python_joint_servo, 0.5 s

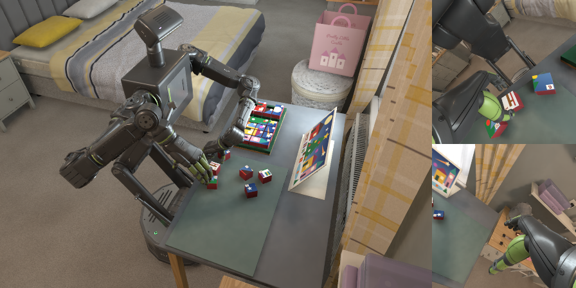R joints 99 94 -59 120 -87 92 -153, 352 -411 1176, 0 0 -100, 100 0 0, 96, tips 15 -12 123, 21 106 124, 4 106 125, -13 107 122, -28 104 102. L joints 71 4 -96 90 107 -89 -100, 267 -45 847, 0 1 -100, 100 -9 0, 55, tips 15 -12 125, 24 -82 125, 6 -82 125, -10 -40 66, -22 -39 59. Torso joints 434. Base. Camera 692 -1000 1909, -29 67 -68, 93 36 -4
right.servo_j([1.724, 1.634, -1.025, 2.097, -1.526, 1.601, -2.673])
right.gripper.move(0.096)
right.move_thumb(0.015, -0.012, 0.123)
right.move_index(0.021, 0.106, 0.124)
right.move_middle(0.004, 0.106, 0.125)
right.move_ring(-0.013, 0.107, 0.122)
right.move_little(-0.028, 0.104, 0.102)
left.servo_j([1.231, 0.070, -1.671, 1.565, 1.870, -1.556, -1.747])
left.gripper.move(0.055)
left.move_thumb(0.015, -0.012, 0.125)
left.move_index(0.024, -0.082, 0.125)
left.move_middle(0.006, -0.082, 0.125)
left.move_ring(-0.010, -0.040, 0.066)
left.move_little(-0.022, -0.039, 0.059)
torso.move(0.434)
base.move(0.000, 0.000, 0.000)

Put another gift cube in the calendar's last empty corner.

left.servo_j([1.219, 0.041, -1.672, 1.540, 1.862, -1.552, -1.752])
left.move_index(0.023, -0.081, 0.125)
left.move_little(-0.021, -0.040, 0.059)
